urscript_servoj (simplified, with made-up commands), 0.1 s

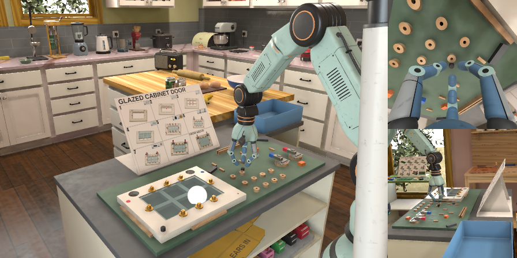R joints 11 26 105 3 41 -18, 463 -89 63, 1 1 -100, 100 9 1, 26, tips 0 -21 147, 18 11 147, -18 10 146. Torso joints 274. Base. Camera -227 728 586, 71 -60 -35, -64 -77 0
servoj([0.1897, 0.4517, 1.8357, 0.0575, 0.7115, -0.3209])
rq_move(209)
set_thumb([0.000, -0.021, 0.147])
set_index([0.018, 0.011, 0.147])
set_middle([-0.018, 0.010, 0.146])
set_torso([0.274])
set_base([0.000, 0.000, 0.0000])

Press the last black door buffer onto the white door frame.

servoj([0.1983, 0.4605, 1.8326, 0.0526, 0.7019, -0.3249])
set_index([0.018, 0.010, 0.147])
set_middle([-0.018, 0.011, 0.146])
